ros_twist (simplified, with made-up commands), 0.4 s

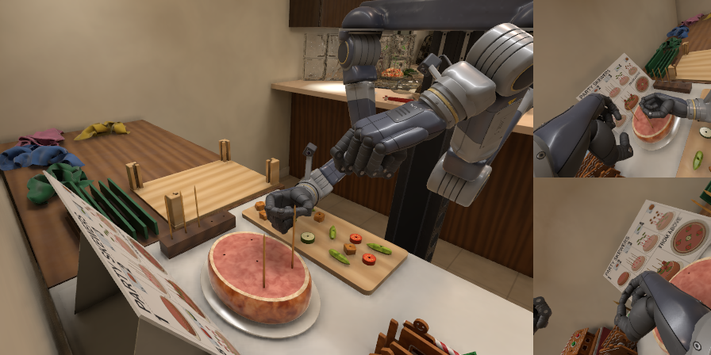R 608 23 191, 52 84 17, 85 -53 -1, 0, tips 18 38 106, 19 52 108, 7 45 62, -10 42 56, -22 42 51. L 559 109 283, 4 -24 -97, -81 56 -18, 14, tips 17 -27 106, 17 -68 108, 6 -44 75, -10 -40 66, -21 -39 60. Base. Camera 965 328 489, -62 -66 -43, -73 68 1

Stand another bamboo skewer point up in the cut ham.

right_twist: {linear: {x: -0.003, y: 0.002, z: -0.037}, angular: {x: -0.01, y: -0.02, z: 0.00}}
right_gripper: {position: 0.000}
right_thumb: {thumb_x: 0.000, thumb_y: 0.000, thumb_z: 0.000}
right_index: {index_x: 0.000, index_y: 0.000, index_z: 0.000}
right_middle: {middle_x: 0.000, middle_y: 0.000, middle_z: 0.000}
right_ring: {ring_x: 0.000, ring_y: 0.000, ring_z: 0.000}
right_little: {little_x: 0.000, little_y: 0.000, little_z: 0.000}
left_twist: {linear: {x: 0.000, y: 0.000, z: 0.000}, angular: {x: 0.00, y: 0.00, z: 0.00}}
left_gripper: {position: 0.014}
left_thumb: {thumb_x: 0.000, thumb_y: 0.000, thumb_z: 0.000}
left_index: {index_x: 0.000, index_y: 0.000, index_z: 0.000}
left_middle: {middle_x: 0.000, middle_y: 0.000, middle_z: 0.000}
left_ring: {ring_x: 0.000, ring_y: 0.000, ring_z: 0.000}
left_little: {little_x: 0.000, little_y: 0.000, little_z: 0.000}
cmd_vel: {linear: {x: 0.000, y: 0.000}, angular: {z: 0.000}}
